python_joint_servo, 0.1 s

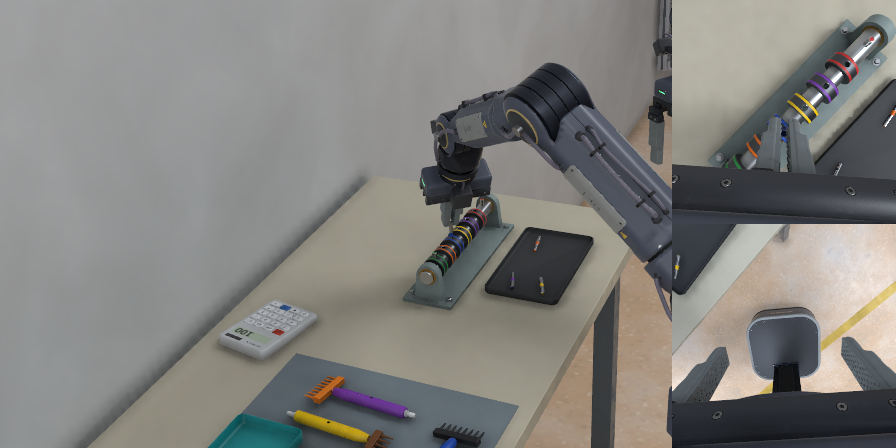R joints -31 30 2 85 -18 77 38, 444 -33 250, 0 0 -100, 0 -100 0, 110. L joints 9 44 3 71 -21 40 -9, 666 286 112, 40 -7 -91, -19 -98 -1, 6. Torso joints 540. Camera -886 1056 1032, 83 -30 -47, -38 -92 -9
right.servo_j([-0.538, 0.516, 0.028, 1.490, -0.317, 1.340, 0.669])
right.gripper.move(0.110)
left.servo_j([0.159, 0.776, 0.051, 1.246, -0.368, 0.694, -0.160])
left.gripper.move(0.006)
torso.move(0.540)

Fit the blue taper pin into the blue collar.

left.servo_j([0.160, 0.784, 0.049, 1.250, -0.370, 0.681, -0.157])
left.gripper.move(0.000)
